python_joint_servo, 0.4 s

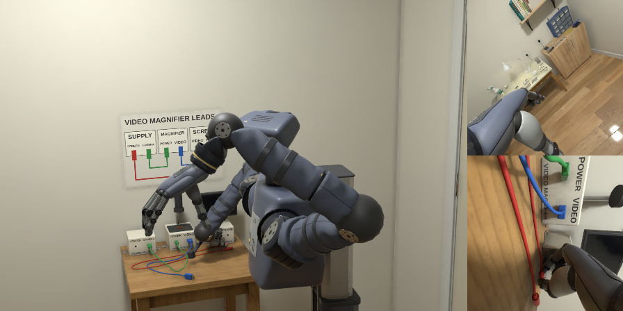R joints 73 100 -122 105 26 -90 85, 149 -704 13, -70 -37 -61, 39 -91 12, 0, tips 13 36 124, 17 57 126, 6 43 70, -10 40 62, -21 39 56. L joints 35 120 9 108 121 -86 20, 338 402 488, 0 0 -100, -100 0 0, 96, tips 15 12 123, 21 -106 124, 4 -106 125, -13 -107 122, -28 -104 102. Torso joints 663. Base. Camera 348 1544 880, -11 -97 -21, -99 12 -3
right.servo_j([1.270, 1.741, -2.131, 1.829, 0.455, -1.569, 1.490])
right.gripper.move(0.000)
right.move_thumb(0.013, 0.036, 0.124)
right.move_index(0.017, 0.057, 0.126)
right.move_middle(0.006, 0.043, 0.070)
right.move_ring(-0.010, 0.040, 0.062)
right.move_little(-0.021, 0.039, 0.056)
left.servo_j([0.611, 2.101, 0.152, 1.894, 2.106, -1.502, 0.355])
left.gripper.move(0.096)
left.move_thumb(0.015, 0.012, 0.123)
left.move_index(0.021, -0.106, 0.124)
left.move_middle(0.004, -0.106, 0.125)
left.move_ring(-0.013, -0.107, 0.122)
left.move_little(-0.028, -0.104, 0.102)
torso.move(0.663)
base.move(0.000, 0.000, 0.000)

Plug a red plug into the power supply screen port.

right.servo_j([1.261, 1.906, -2.096, 1.990, 0.229, -1.473, 1.358])
right.move_thumb(0.015, 0.043, 0.122)
right.move_index(0.017, 0.050, 0.124)
right.move_middle(0.006, 0.043, 0.066)
right.move_ring(-0.010, 0.041, 0.059)
right.move_little(-0.021, 0.041, 0.052)
left.servo_j([0.609, 2.102, 0.155, 1.892, 2.107, -1.502, 0.355])
